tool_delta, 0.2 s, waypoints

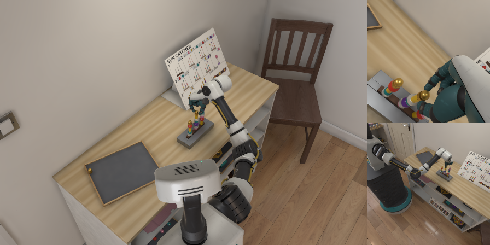R 65 1099 1139, 0 100 0, -86 1 51, 9, tips 16 29 124, 16 63 125, 7 44 70, -9 40 63, -21 40 56. Base. Camera 2063, 0 72 70, 100 0 0

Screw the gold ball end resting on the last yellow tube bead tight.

R500500500500500500497t488503500i511497500m500500499r500500500l500500500 B500500500
